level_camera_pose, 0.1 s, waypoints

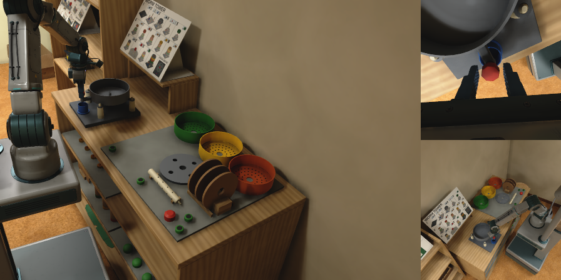R -485 823 1467, 0 100 0, 23 0 -97, 36. Camera 942, 6 57 82, 99 -11 0
R379706617500600500523500403036

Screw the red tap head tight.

R379705617500600500568500426036
